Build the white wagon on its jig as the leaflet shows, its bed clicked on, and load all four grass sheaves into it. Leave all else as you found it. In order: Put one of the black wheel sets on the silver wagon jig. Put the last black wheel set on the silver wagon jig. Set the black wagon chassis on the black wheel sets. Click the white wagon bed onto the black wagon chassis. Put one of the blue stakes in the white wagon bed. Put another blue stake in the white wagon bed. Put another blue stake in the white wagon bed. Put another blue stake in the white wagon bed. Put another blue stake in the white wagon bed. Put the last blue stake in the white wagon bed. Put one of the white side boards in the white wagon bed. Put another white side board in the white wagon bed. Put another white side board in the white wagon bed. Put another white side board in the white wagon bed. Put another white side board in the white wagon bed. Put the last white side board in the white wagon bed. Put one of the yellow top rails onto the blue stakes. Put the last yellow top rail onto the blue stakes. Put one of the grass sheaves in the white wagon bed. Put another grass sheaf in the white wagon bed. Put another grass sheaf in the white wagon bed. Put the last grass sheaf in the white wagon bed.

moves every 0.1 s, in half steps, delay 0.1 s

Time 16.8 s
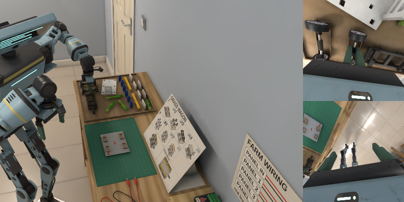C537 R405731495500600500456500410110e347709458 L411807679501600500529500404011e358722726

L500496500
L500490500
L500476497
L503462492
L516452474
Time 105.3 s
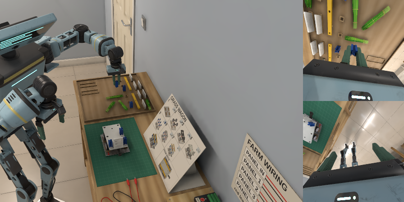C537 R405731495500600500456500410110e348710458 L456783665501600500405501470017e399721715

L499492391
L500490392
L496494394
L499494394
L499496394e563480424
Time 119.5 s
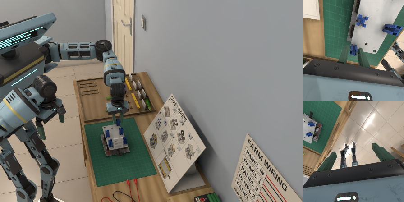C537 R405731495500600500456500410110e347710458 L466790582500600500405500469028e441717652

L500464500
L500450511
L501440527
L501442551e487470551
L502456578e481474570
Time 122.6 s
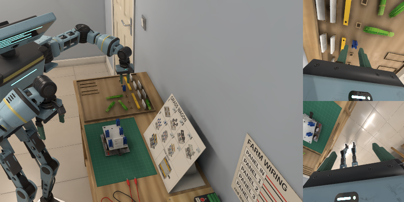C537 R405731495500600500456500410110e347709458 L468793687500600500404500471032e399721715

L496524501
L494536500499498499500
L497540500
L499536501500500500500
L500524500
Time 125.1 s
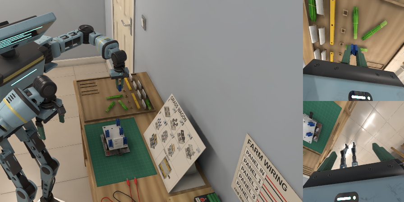C537 R405731495500600500456500410110e347709458 L462785659501600500405501470017e406720711

L482484393e555480453
L482488393e557484446
L482490393
L483492392
L482496391
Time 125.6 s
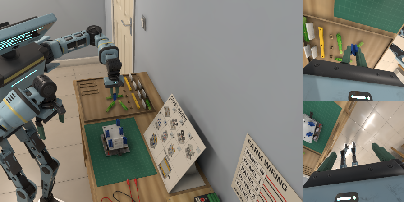C537 R405731495500600500456500410110e348710458 L456781626501600500405501470017e421715696

L482498391500498500500
L480500392e548486411
L482502391e542486408
L483506392e537494405
L482514396e531504405
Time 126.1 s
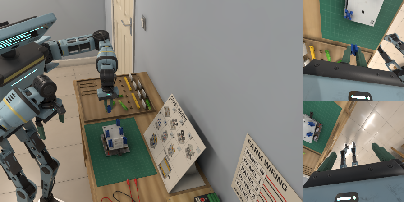C537 R405731495500600500456500410110e347710458 L451781596500600501405501469017e435711672

L486520409e522510413
L489528428e515512428
L494524456
L496514482
L499506496
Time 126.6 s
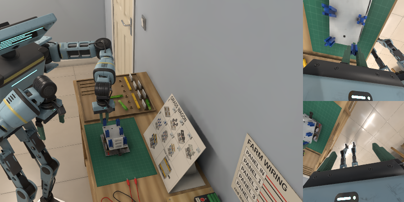C537 R405731495500600500456500410110e348710458 L448786576500600501405501469017e441714651

L500502500
hold
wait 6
L500502500
L501506501
L501508501
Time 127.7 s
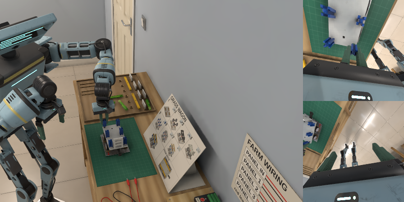C537 R405731495500600500456500410110e348710458 L448787576501600500405501469017e441714650

L500510500
L500512500
L500514500
L500510500
hold
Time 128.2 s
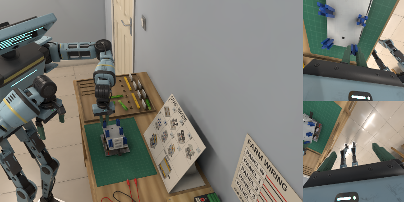C537 R405731495500600500456500410110e348710458 L448790576500600500405501469017e441716650

hold
hold
L500500500
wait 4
L500500500500500500511
hold
hold
hold
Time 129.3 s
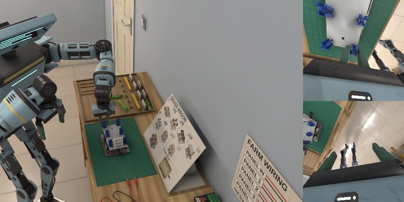C537 R405731495500600500456500410110e348710458 L448791576501600500405501469028e441716650

L500498500
L500494500
L500482500
L500466500
L504452507
L512442519
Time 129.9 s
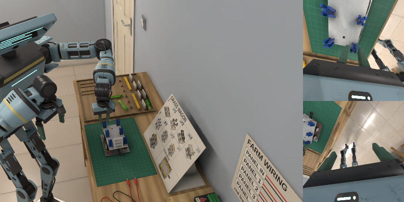C537 R405731495500600500456500410110e348710458 L448786576501600500405501469028e441714651

L527442535e490470537
L542456556e487476551
L555472572500500500492e486490560
L559490579e484502562
L561500582e484508556
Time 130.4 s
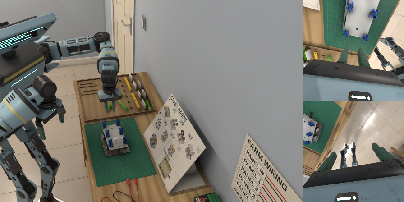C537 R405731495500600500456500410110e347710458 L455774586501600500405501469028e438708662

L563506581e485510548
L561514580501502501500e485512542
L561514580500502500500e485514539
L560522581e486516535
L561524580e489512527
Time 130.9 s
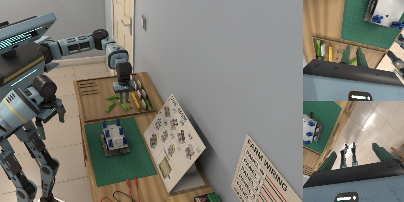C537 R405731495500600500456500410110e347710458 L474776611500600500405500470020e434711676

L560526578
L559530577
L557534575
L557538575
L550544568500502500500
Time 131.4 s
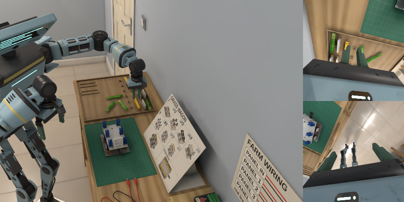C537 R405731495500600500456500410110e348710458 L491784632500600500405500470020e432716681

L542550554e506518486
L530544538
L515526519
L505514506
hold
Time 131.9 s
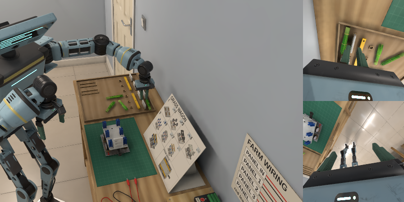C537 R405731495500600500456500410110e347710458 L501795646499600500404499471020e433721678

hold
hold
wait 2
L500502500
L500508500
L500516497
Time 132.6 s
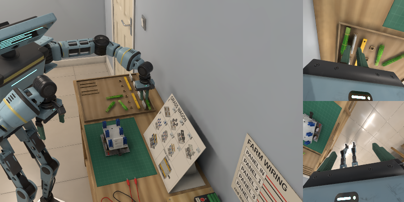C537 R405731495500600500456500410110e347710458 L501796646500600500404500471020e434722678

L500524497
L501524499
L500520500
L500512500
L500506500
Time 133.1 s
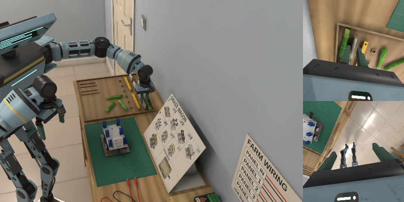C537 R405731495500600500456500410110e347710458 L501801645500600500404500471020e434724676

hold
hold
L500502500500498500480
hold
L500500500
hold
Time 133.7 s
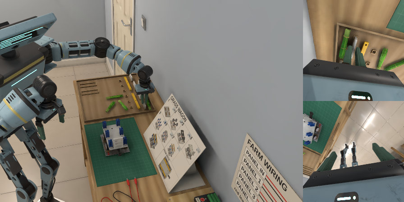C537 R405731495500600500456500410110e347710458 L501802645500600500405500470006e434725676

hold
hold
L500498500
L500494500
L500484500
L499470499
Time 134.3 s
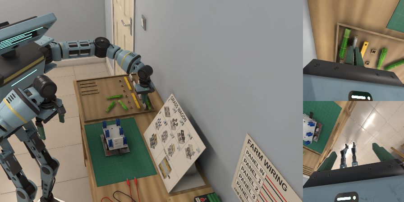C537 R405731495500600500456500410110e347710458 L501801645500600500405500470005e434724676

L496456490500492500500
L492446474500482500500
L486444456500474500500e502468496
L480448439500470500500
L478454427500466500500
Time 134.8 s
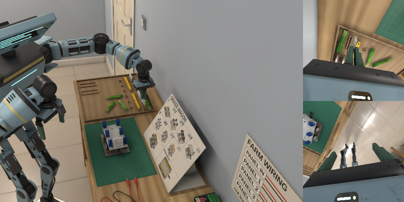C537 R405731495500600500456500410110e347710458 L499787638501600500410501456005e434719677

L475462422501464501500
L475466419499464501500
L474470417499464501500e512480466
L473474419500464500500e514476459
L473476416500464500500
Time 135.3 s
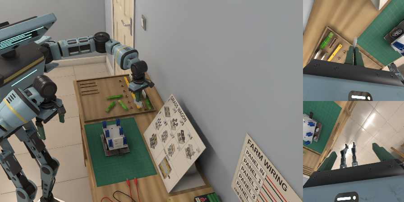C537 R405731495500600500456500410110e348710458 L492778616500600500430500428005e436713670

L474474414499464501500
L473480416499464501500
L473482416500464500500
L474482414500464500500
L474482414500464500500e506484437
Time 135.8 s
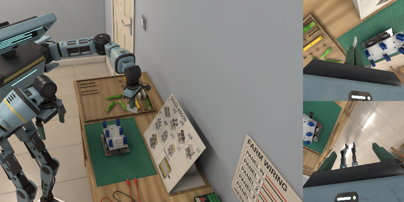C537 R405731495500600500456500410110e347710458 L484772592500600500459500409005e440710657

L473486416500464500500e505484435
L473486413500464500500e500488434
L473490413500464500500e499494429
L473488413499464499500e496494426
L473498416500464500500e491498426
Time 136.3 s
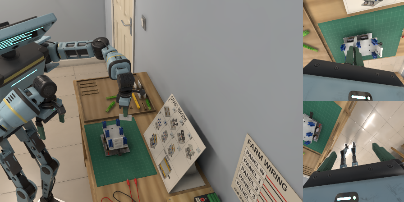C537 R405731495500600500456500410110e348710458 L476768568500600500493500400005e440706638

L474500414499464499500
L473508416499464499500
L475520427500468500500
L485532446500474500500
L491532467499484499500
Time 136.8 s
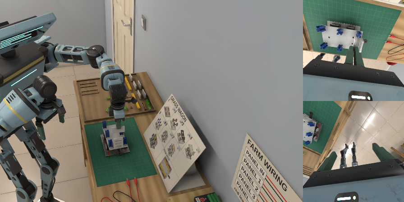C537 R405731495500600500456500410110e347710458 L469770547500600501526501403005e437708617

L496522487499492499500
L500510497
hold
hold
hold
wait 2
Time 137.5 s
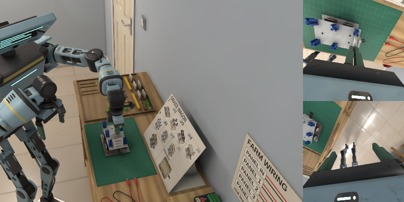C537 R405731495500600500456500410110e347710458 L468775544501600500531500405005e435711613

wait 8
L500502500
L500504500
L501506499
L501510499
L500516500
L499520501
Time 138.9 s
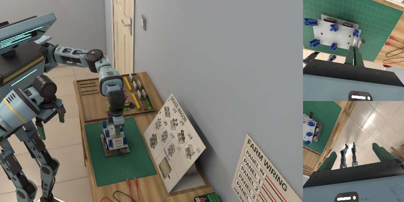C537 R405731495500600500456500410110e347710458 L469776543501600500531500405005e435712612

L500524500
L500526500e502508496
L500528500e500508494
L500526500e500510497
L500522500
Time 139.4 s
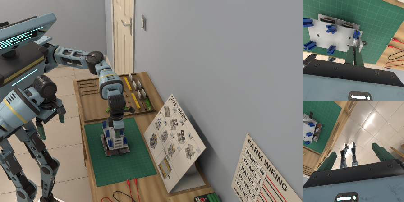C537 R405731495500600500456500410110e347710458 L468783544501600500531500405005e436715612

L499518501
L500508500
hold
hold
hold
